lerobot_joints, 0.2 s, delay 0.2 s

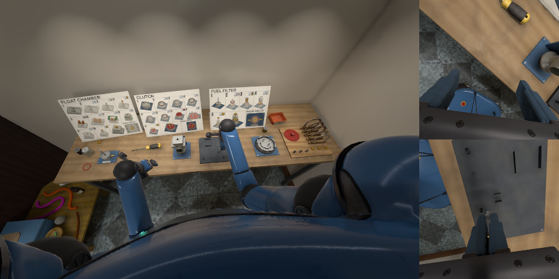R joints -5 9 103 0 -108 102, 492 -178 122, 6 0 -100, 99 -12 6, 8. L joints 6 -12 132 0 -99 -160, 418 250 174, 37 4 -93, 40 -91 13, 94. Torso joints 791. Base. Camera 98 -14 864, 53 -11 -84, -21 -98 0
{"right_j1.pos": -5.3, "right_j2.pos": 8.6, "right_j3.pos": 103.1, "right_j4.pos": -0.1, "right_j5.pos": -108.0, "right_j6.pos": 102.3, "right_grip.pos": 9, "left_j1.pos": 5.8, "left_j2.pos": -11.5, "left_j3.pos": 132.0, "left_j4.pos": 0.0, "left_j5.pos": -98.5, "left_j6.pos": -160.4, "left_grip.pos": 100, "t1.pos": 791.3, "forward.pos": 0.0, "left.pos": 0.0, "turn_left.pos": 0.0}

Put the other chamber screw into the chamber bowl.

{"right_j1.pos": -15.3, "right_j2.pos": 16.7, "right_j3.pos": 100.0, "right_j4.pos": -0.2, "right_j5.pos": -111.1, "right_j6.pos": 112.4, "right_grip.pos": 0, "left_j1.pos": 5.8, "left_j2.pos": -11.5, "left_j3.pos": 131.9, "left_j4.pos": 0.1, "left_j5.pos": -98.5, "left_j6.pos": -160.5, "left_grip.pos": 100, "t1.pos": 791.3, "forward.pos": 0.0, "left.pos": 0.0, "turn_left.pos": 0.0}
